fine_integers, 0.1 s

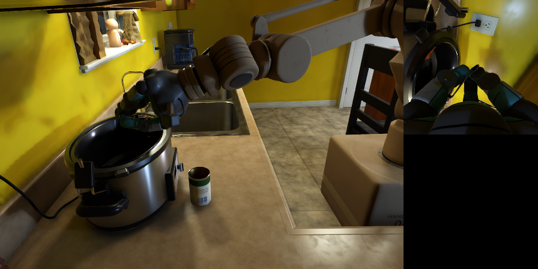R 341 -808 277, 7 -92 -38, -33 -38 87, 0, tips 0 -13 120, 7 4 118, -8 5 119. Camera 794 -643 446, -90 -5 -43, -3 100 -5
34144,-80807,27731,19466,-2839,2846,2,0,-1317,11979,739,427,11841,-825,476,11882

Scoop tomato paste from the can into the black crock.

32046,-76120,26689,19493,-2255,2335,0,0,269,10790,-536,-309,10712,469,-320,10706
